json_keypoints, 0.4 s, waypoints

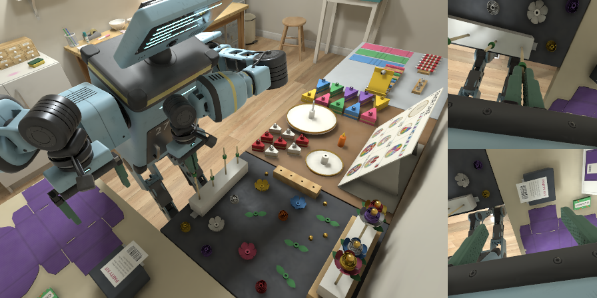R 321 -381 364, 0 0 -100, 0 -100 0, 110. L 302 -114 220, 2 0 -100, 1 -100 0, 5. Base. Camera 772 -450 819, -51 52 -68, 76 65 -7
{"right": {"points": [320.9, -381.5, 484.0, 321.1, -316.4, 364.1, 321.1, -446.4, 364.0]}, "left": {"points": [298.8, -114.3, 340.4, 301.6, -126.8, 220.4, 301.4, -101.9, 220.4]}, "base": [0.0, 0.0, 0.000]}

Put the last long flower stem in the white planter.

{"right": {"points": [321.1, -381.3, 484.0, 321.1, -316.3, 364.0, 321.1, -446.3, 364.0]}, "left": {"points": [299.4, -114.3, 330.5, 300.9, -127.0, 210.5, 300.7, -101.1, 210.5]}, "base": [0.2, -0.3, 0.000]}
